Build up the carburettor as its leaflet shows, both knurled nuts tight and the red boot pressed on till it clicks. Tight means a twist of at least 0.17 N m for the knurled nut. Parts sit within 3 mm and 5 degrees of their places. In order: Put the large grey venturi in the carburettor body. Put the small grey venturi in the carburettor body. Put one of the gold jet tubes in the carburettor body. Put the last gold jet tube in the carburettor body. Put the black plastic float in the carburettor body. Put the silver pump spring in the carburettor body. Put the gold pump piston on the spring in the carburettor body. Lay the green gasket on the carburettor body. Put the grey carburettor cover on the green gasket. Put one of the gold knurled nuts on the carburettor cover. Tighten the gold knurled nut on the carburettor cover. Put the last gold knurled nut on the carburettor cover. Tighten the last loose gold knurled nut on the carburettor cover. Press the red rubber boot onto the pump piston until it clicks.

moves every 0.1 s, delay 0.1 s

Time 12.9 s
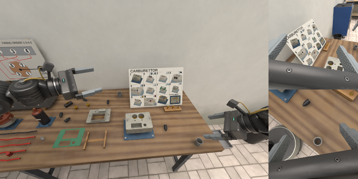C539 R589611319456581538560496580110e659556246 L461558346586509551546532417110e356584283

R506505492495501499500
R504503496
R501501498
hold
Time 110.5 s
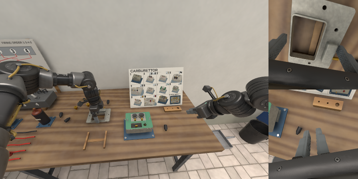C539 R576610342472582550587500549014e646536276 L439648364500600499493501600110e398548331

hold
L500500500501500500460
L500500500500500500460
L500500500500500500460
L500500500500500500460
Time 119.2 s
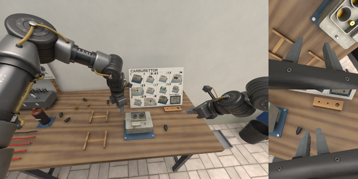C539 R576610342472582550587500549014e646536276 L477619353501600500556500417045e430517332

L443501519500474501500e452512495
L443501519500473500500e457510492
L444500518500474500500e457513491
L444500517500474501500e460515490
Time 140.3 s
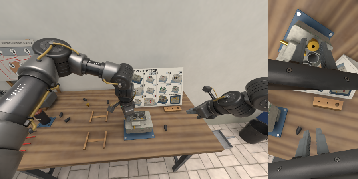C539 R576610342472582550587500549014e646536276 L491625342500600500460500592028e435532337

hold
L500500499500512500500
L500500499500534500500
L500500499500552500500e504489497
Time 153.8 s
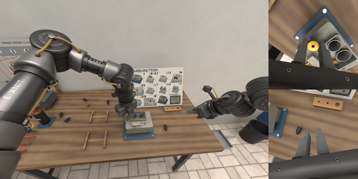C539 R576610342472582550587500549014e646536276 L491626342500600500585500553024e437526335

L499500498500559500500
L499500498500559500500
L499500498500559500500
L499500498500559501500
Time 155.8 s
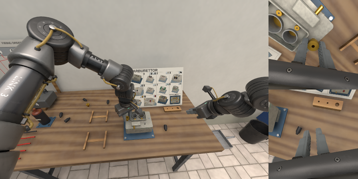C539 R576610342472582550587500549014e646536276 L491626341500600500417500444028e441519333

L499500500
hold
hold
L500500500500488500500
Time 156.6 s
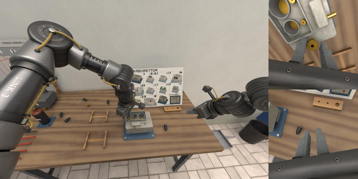C539 R576610342472582550587500549014e646536276 L491626341500600500455500411030e440521334

L500500500500441500500
L500500500500441500500e497508502
L500500500500441500500
L499499500500441500500
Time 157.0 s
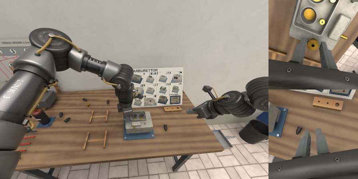C539 R576610342472582550587500549014e646536276 L491626341500600500534500406030e437525335

L500499500500441500500
L500501499500441500500
L500501500500440501500e500507502
L500500500500441501500
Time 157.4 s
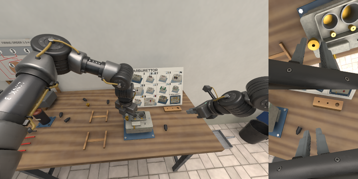C539 R576610342472582550587500549014e646536276 L491626341500600500592500462030e435529336

L500499500500442500500
L500500499500441500500
L499500500500441500500e500499500
L500500500500441500500
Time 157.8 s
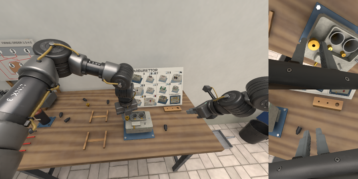C539 R576610342472582550587500549014e646536276 L491626341500600500591500541030e434533337

L500499500500441500500e500500500
L500501499500441500500e500500500
L500500500500441500500e502496499
L500500500500441500500
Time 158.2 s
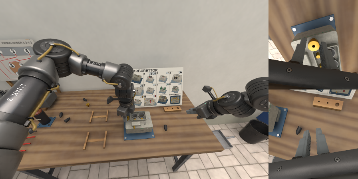C539 R576610342472582550587500549014e646536276 L490626342500600500532500595030e434533337

L500500499500441500500e500501500
L500500500500453500500e502496499
L500499500500475500500
hold
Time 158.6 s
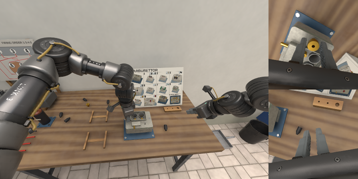C539 R576610342472582550587500549014e646536276 L491626342500600500463500593030e435532337

hold
L499500500500500500470
hold
L500500500
hold
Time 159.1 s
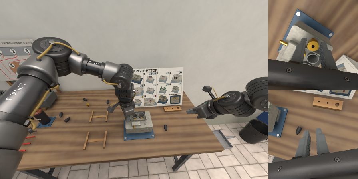C539 R576610342472582550587500549014e646536276 L490626341500600500460500592025e435531337

hold
hold
L500500500500513500500
L500500500500534500500e503493498
L500500499500551500500
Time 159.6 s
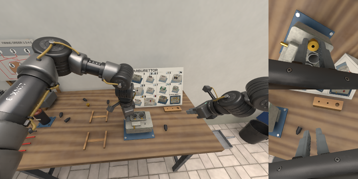C539 R576610342472582550587500549014e646536276 L490626342500600500471500596024e435531337

L500500499500558500500
L501500499500559500500e506489497
L500500499500559500500
L500500498500559500500
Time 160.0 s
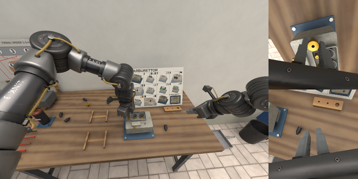C539 R576610342472582550587500549014e646536276 L491626342500600500548500588024e436527336

L500500498500559500500
L500500498500559500500e507489496
L500500498500560500500
L500500498500559500500
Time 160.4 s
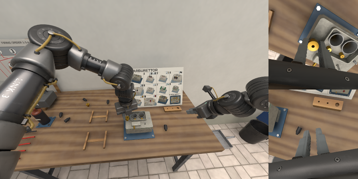C539 R576610342472582550587500549014e646536276 L491626342500600500597500525024e438523334

L499500498500559500500
L499500498500560501500e508489496
L499500498500560501500
L499500498500559501500e503497499
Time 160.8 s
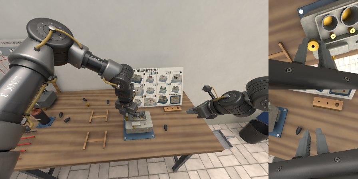C539 R576610342472582550587500549014e646536276 L491626342500600500584500446024e441520333

L498500498500559501500
L498500498500559500500
L498500498500559500500e499501500
L498500499500560501500
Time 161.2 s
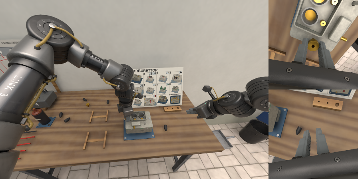C539 R576610342472582550587500549014e646536276 L491626342501600501518500402024e442518332

L498500499499560501500e500502501
L499500499500561501500e500502501
L500500499500560500500
L500500498500547500500
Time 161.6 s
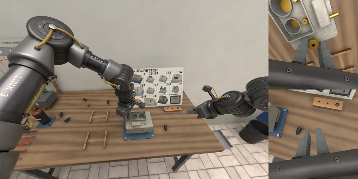C539 R576610342472582550587500549014e646536276 L491626342500600501440500420025e441519333

L500500498499526500500
hold
hold
hold
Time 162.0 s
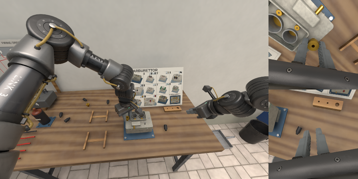C539 R576610342472582550587500549014e646536276 L491626341500600500417500444024e442518332

L499500499500500500514
L499500499500500500508
hold
hold
L499495501500498500500
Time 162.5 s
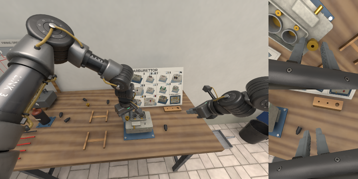C539 R576610342472582550587500549014e646536276 L491626341500600500417500444032e442518332

L499486501500496500500
L493481504500489500513
L484485509500480500500
L474492515500471500500
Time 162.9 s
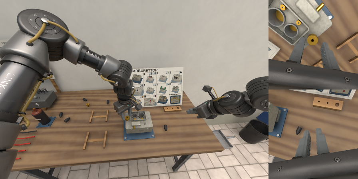C539 R576610342472582550587500549014e646536276 L489621342500600500424500436043e440515331

L468498518500467500500
L464500520500464500500
L464500521500464500500e466513502
L465500521500464501500e467513501
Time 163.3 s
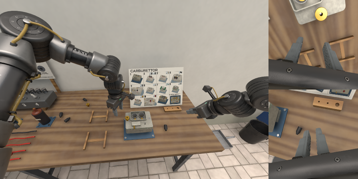C539 R576610342472582550587500549014e646536276 L476619350501600500461500408045e428516331

L465500520500464501500
L465500520500465500500
L465500521500465500500
L464500521500465500500
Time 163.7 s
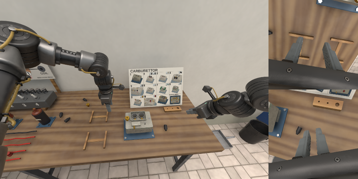C539 R576610342472582550587500549014e646536276 L462620358500600500510500400045e415521331

L464500521501464501500
L464500520501464501500
L465500520500464500500
L465500521500464500500
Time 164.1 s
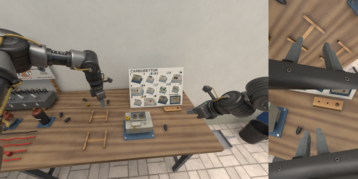C539 R576610342472582550587500549014e646536276 L448620367500600500557500418045e406524330

L465500521500465500500e488506497
L464500520500465501500
L465499520501465501500
L465500520501464501500
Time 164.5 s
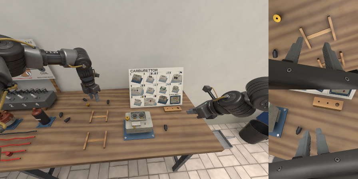C539 R576610342472582550587500549014e646536276 L433620375500600500589500455045e401527328

L465500521500464500500
L467502519500464500500
L471503517500464500500
L476505514500465501500
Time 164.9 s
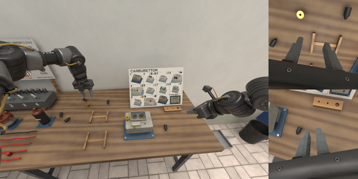C539 R576610342472582550587500549014e646536276 L420620383500600500600500504045e398532328

L479508512500466501500
L480518512501471501500
L478532512501478501500
L482538510500486500500
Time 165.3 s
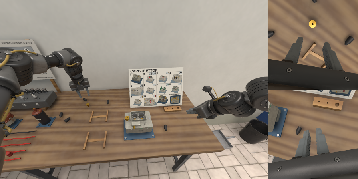C539 R576610342472582550587500549014e646536276 L411625388500600500588500547045e398538330

L490534506500492500500
L497522503501495500500
hold
L500501499
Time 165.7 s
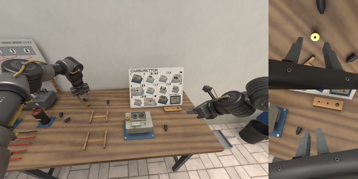C539 R576610342472582550587500549014e646536276 L407637390500600500582500557045e401547332

hold
hold
L502509501
L504518501
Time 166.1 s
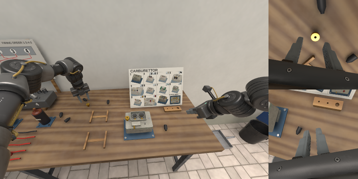C539 R576610342472582550587500549014e646536276 L407637390500600500582500557045e400548332

L504524501
L503523501
L501521500
L501518500
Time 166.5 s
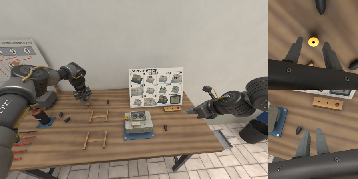C539 R576610342472582550587500549014e646536276 L409646391500600500582500557045e402553333

L500511499
L500504500
hold
L500500500500500500460
L500500500500500500460
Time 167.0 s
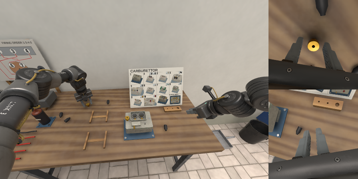C539 R576610342472582550587500549014e646536276 L409650391500600500582500557045e403557333

L500500500500500500460
hold
L500500499500500500471
hold
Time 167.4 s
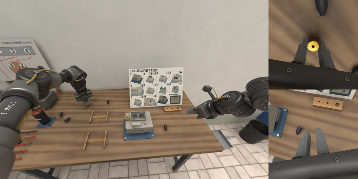C539 R576610342472582550587500549014e646536276 L409650391500600500582500557024e403557333

L500498500
L500490500
L501479500
L504466498500498500500
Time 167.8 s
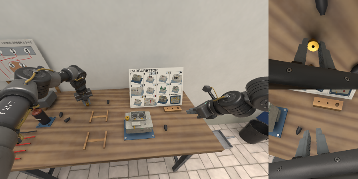C539 R576610342472582550587500549014e646536276 L409648391500600500582500557024e403556333

L508458496499496500500e494468497
L511462495499495500500e496472497
L511473495499495500500
L507487497
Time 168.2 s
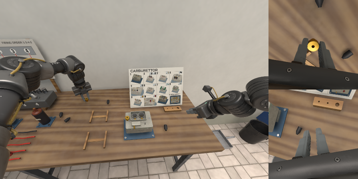C539 R576610342472582550587500549014e646536276 L412633389500600500579500561024e400545332

L502496499500499500500
L500501500
hold
hold
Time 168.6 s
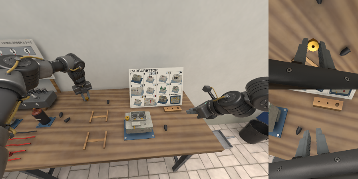C539 R576610342472582550587500549014e646536276 L413632389500600500578500562024e400543331

L507494497500499500500
L515488494500497500500
L526481490500495500500
L535478486500493500500e503480498
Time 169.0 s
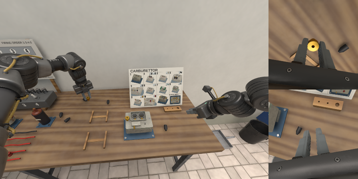C539 R576610342472582550587500549014e646536276 L417629387500600500576500565024e400542331

L542477483500493500500e508479500
L546478482500493500500e512476500
L548481481499493500500e516481502
L549485480499493500500e519483503
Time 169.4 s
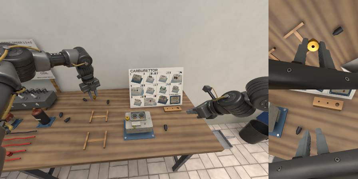C539 R576610342472582550587500549014e646536276 L434620381500600501570500572024e402534331

L549488480499491500500e522484503
L548490481500488500500e523487504
L548493481500486500500e525492505
L549495481500486499500e528489504
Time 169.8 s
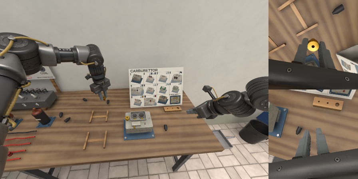C539 R576610342472582550587500549014e646536276 L453615373499600500559500581024e410528332

L549497481499488499500e531491504
L550498480500489499500
L550499480500490500500
L550500480500490500500
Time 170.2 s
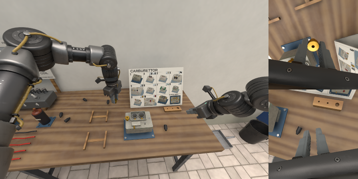C539 R576610342472582550587500549014e646536276 L473614365500600500544500590024e422525334

L550500480500490500500e540497502
L550500480500490500500e541493499
L550499480500490500500e542494497
L550499480500490499500
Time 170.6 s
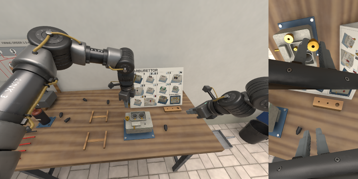C539 R576610342472582550587500549014e646536276 L493615357499600500531500595024e438524335

L549500480500491499500
L548500481500491500500
L548500481500491500500
L545500482500491500500
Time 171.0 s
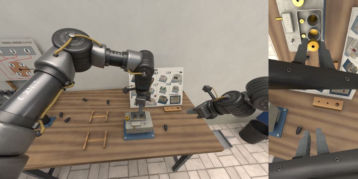C539 R576610342472582550587500549014e646536276 L513614349500600500518500598024e455525333

L532506487500493500500
L517510493
L504509498500499499500
hold
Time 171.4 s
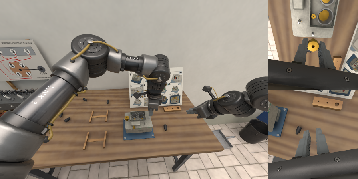C539 R576610342472582550587500549014e646536276 L524617345499600500510500599024e467529331

hold
L500499500
hold
L500502500
